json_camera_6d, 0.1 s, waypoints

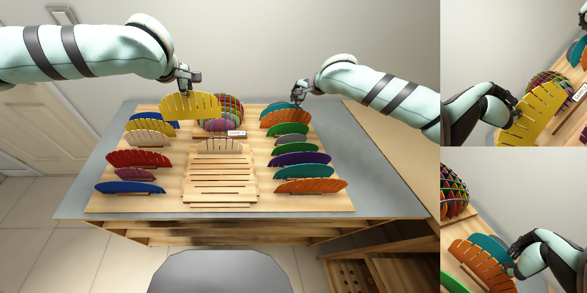R 278 -168 598, 0 53 85, 0 -85 53, 16, tips 13 25 104, 18 54 105, 4 54 105. L -96 -152 462, 4 51 86, -7 86 -51, 0, tips 15 -37 101, 19 -47 103, 3 -45 101. Base. Head 0 45. Camera 1369, 0 -62 -78
{"right": {"position": [0.278, -0.168, 0.598], "rotation": [-1.000, 0.003, -0.001, -0.003, -0.851, 0.526], "gripper": 0.016, "thumb": [0.013, 0.025, 0.104], "index": [0.018, 0.054, 0.105], "middle": [0.004, 0.054, 0.105]}, "left": {"position": [-0.096, -0.152, 0.462], "rotation": [0.997, 0.041, -0.068, -0.070, 0.857, -0.510], "gripper": 0.000, "thumb": [0.015, -0.037, 0.101], "index": [0.019, -0.047, 0.103], "middle": [0.003, -0.045, 0.101]}, "base": [0.000, 0.000, 0.000], "head": [0.001, 0.777]}

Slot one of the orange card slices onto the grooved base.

{"right": {"position": [0.279, -0.167, 0.598], "rotation": [-1.000, 0.003, -0.001, -0.003, -0.851, 0.525], "gripper": 0.017, "thumb": [0.013, 0.024, 0.104], "index": [0.018, 0.054, 0.105], "middle": [0.004, 0.054, 0.105]}, "left": {"position": [-0.030, -0.110, 0.431], "rotation": [0.995, 0.051, -0.083, -0.087, 0.854, -0.513], "gripper": 0.000, "thumb": [0.016, -0.051, 0.094], "index": [0.018, -0.038, 0.100], "middle": [0.004, -0.040, 0.099]}, "base": [0.001, 0.000, -0.001], "head": [-0.014, 0.762]}
